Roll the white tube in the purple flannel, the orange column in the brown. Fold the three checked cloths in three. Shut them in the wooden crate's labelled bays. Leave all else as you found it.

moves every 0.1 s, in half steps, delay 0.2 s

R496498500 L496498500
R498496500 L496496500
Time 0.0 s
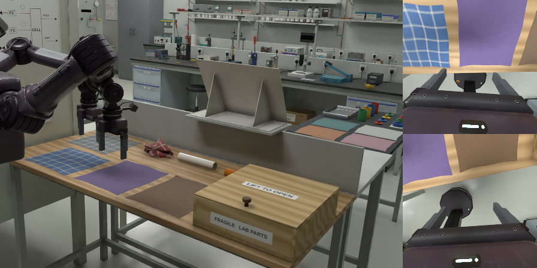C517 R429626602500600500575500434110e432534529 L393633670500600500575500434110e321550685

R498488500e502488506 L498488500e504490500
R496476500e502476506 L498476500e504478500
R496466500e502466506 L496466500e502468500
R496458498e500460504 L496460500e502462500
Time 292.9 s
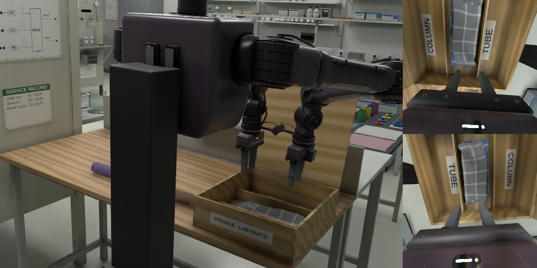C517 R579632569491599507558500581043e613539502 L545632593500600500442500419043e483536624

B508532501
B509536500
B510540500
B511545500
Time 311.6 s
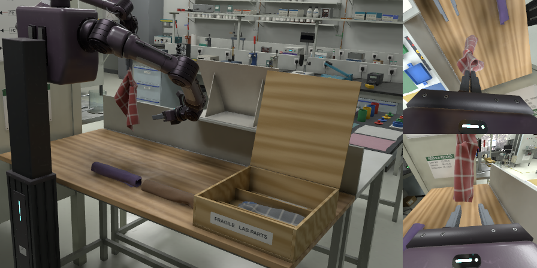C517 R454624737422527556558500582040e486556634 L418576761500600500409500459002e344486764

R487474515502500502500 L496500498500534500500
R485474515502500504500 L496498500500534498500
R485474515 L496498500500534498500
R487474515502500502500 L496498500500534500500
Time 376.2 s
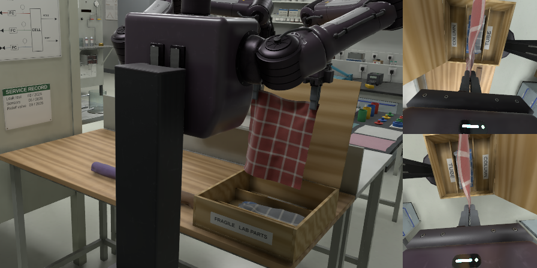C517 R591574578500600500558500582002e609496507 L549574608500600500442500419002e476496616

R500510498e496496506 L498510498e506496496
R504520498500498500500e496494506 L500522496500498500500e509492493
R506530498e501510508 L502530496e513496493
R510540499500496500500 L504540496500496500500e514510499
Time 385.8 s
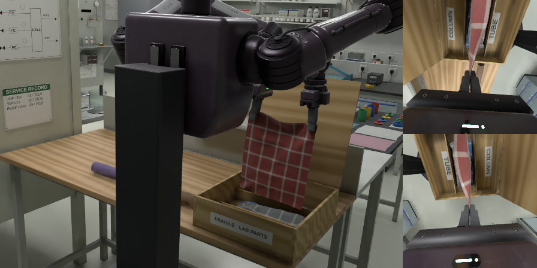C517 R592591578504600497558500582002e609498512 L549591608488599509442500418002e488493608

R498500500 L496500500
R498502502 L496504500
R498506502498498498500 L496508502500498500500
R500508504 L496512502498496498500
R502510506498496498500 L496516502
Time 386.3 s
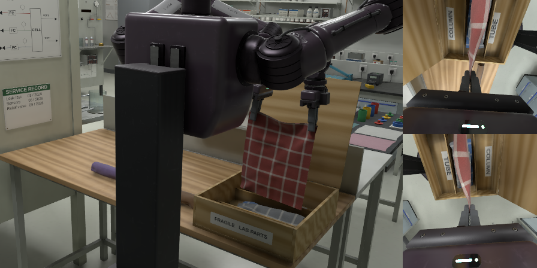C517 R592591578504600497558500582002e609499512 L549592608488599509442500418002e488494608

R501512508498496496500 L496518504498498498500
R502514506498498496500 L498518504498496496500
R504516506498498498500 L498518506
R504516506 L500518506
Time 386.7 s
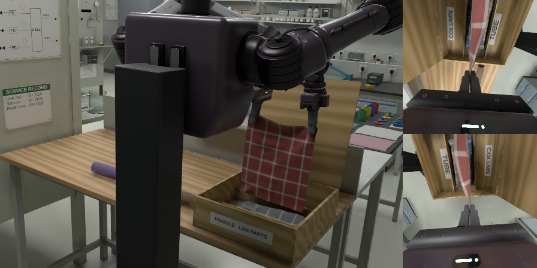C517 R593594579507600496556500583002e608499515 L549595609489599507444500417002e488496610

R502514506 L502516506
R504516506 L504516506
R504516504 L504516504
R500516502 L500516502
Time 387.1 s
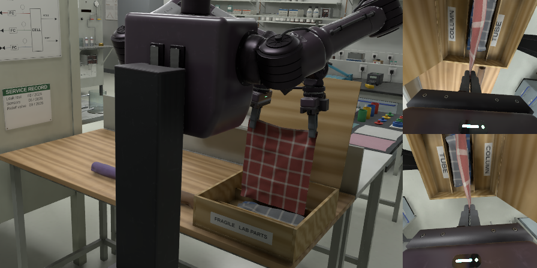C517 R594598581508600495555500584002e607501518 L550600610490599507445500416002e489499611

R496518498 L496518498
R490518493 L490518493
R489516487 L489518489
R487516483 L487516485
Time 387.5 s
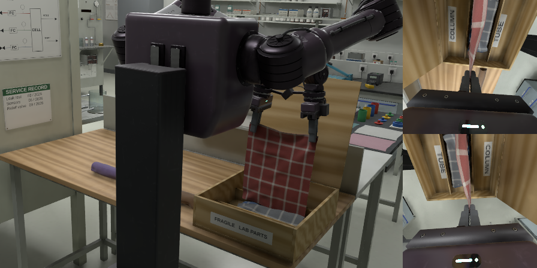C517 R595602582508600495555500584002e608503519 L550604611490599507445500416002e490501612

R485518483 L487516483
R487518483500502500500 L487516483500502500500
R487516483 L485518483
R485516483 L485518485
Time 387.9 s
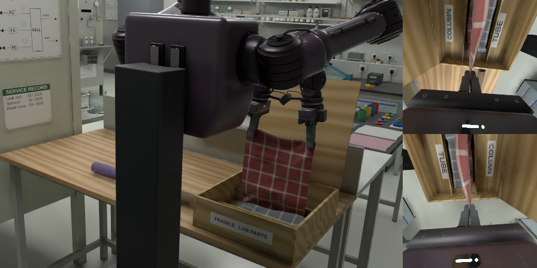C517 R593606579508600495555500584002e609505519 L548608608490599507445500416002e490503613

R485518481 L485518485
R483518481e500506502 L487518483e506506500
R485518481500502500500e500504504 L487520483
R485518483 L485518483500502500500
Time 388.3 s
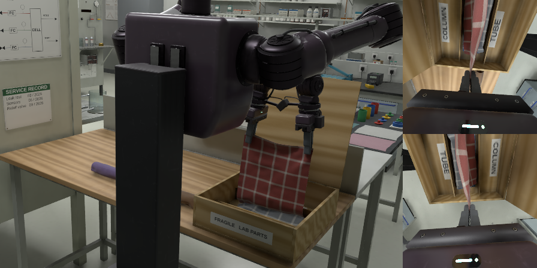C517 R590610575508600495556500583002e610508518 L546612605490599507444500417002e490505614

R485520481 L485518483
R485518481 L487518483498502500500
R485518481500502500500 L487518483
R485518483 L485518485500502500500
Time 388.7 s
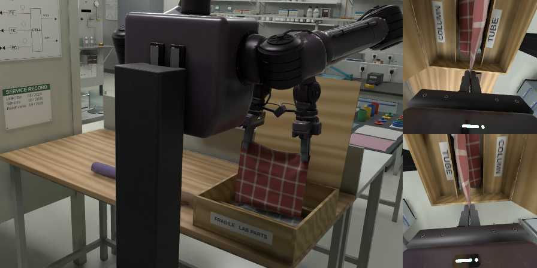C517 R587615572508600495556500583002e611509517 L544617601490599507444500417002e490507614

R485518483500502500500 L485520483
R483518481 L485520483
R483518481 L487518483
R485518481 L485518483
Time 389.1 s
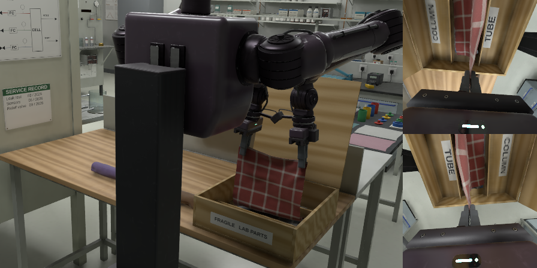C517 R585619568508600495557500582002e611511517 L541621598490599507443500418002e491509615

R485518481 L485518483
R487518485 L487518485
R489514487e502518502 L489516487
R491508489e504520498 L491510489
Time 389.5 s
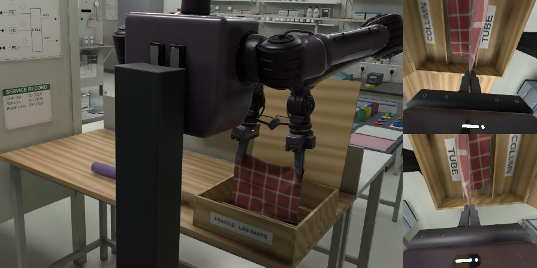C517 R582624564507600495558500582002e612514517 L539625594490599507442500418002e491512615

R492506493e504518498 L492504493
R496502498e502512500
L496500498
hold
